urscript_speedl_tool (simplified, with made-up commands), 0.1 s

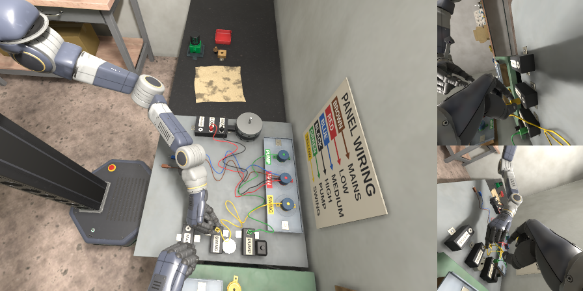R -49 577 -11, 55 78 29, -8 -30 95, 10, tips 15 29 124, 15 65 126, 6 43 74, -10 40 66, -21 39 59. L 10 684 63, 69 56 -45, 55 0 84, 0, tips 16 -36 124, 16 -56 126, 7 -45 63, -10 -43 56, -22 -42 51. Base. Camera 752, 3 89 45, 100 -3 0

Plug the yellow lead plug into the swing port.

right: speedl(in_tool([0.000, 0.000, 0.000, 0.00, 0.00, 0.00]), a=5)
right: rq_move(227)
right: set_thumb([0.000, 0.000, 0.000])
right: set_index([0.000, 0.000, 0.000])
right: set_middle([0.000, 0.000, 0.000])
right: set_ring([0.000, 0.000, 0.000])
right: set_little([0.000, 0.000, 0.000])
left: speedl(in_tool([0.014, 0.010, 0.009, 0.00, 0.00, 0.00]), a=5)
left: rq_move(255)
left: set_thumb([0.001, -0.016, -0.010])
left: set_index([0.000, 0.015, -0.015])
left: set_middle([0.000, 0.000, 0.000])
left: set_ring([0.000, 0.000, 0.000])
left: set_little([0.000, 0.000, 0.000])
set_base([0.000, 0.000, 0.00])
